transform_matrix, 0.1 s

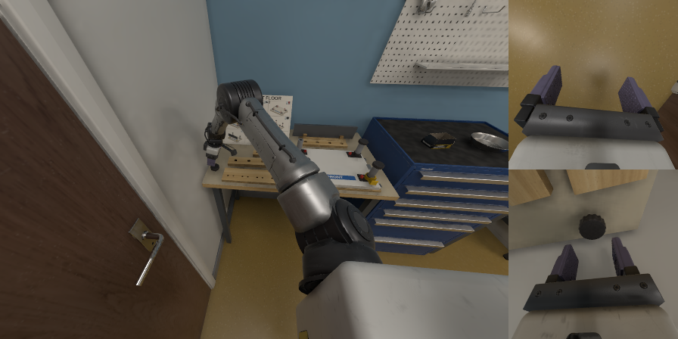R 438 -725 922, 25 0 -97, 0 100 0, 57. L 75 359 392, -31 43 -84, 93 31 -19, 94. Base. Head -85 44. Camera 167 -82 1490, 6 -72 -69, -100 -9 0
right matrix: -0.967 0.002 0.254 0.438 0.002 1.000 0.000 -0.725 -0.254 0.001 -0.967 0.922; gripper: 0.057
left matrix: -0.181 0.932 -0.313 0.075 0.845 0.310 0.435 0.359 0.502 -0.186 -0.844 0.392; gripper: 0.094
base: 0.000 0.000 0.000
head: -1.482 0.768

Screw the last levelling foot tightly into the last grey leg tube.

right matrix: -0.965 0.002 0.262 0.438 0.002 1.000 0.001 -0.725 -0.262 0.001 -0.965 0.917; gripper: 0.060
left matrix: -0.181 0.932 -0.313 0.075 0.845 0.310 0.435 0.360 0.503 -0.186 -0.844 0.392
head: -1.480 0.769
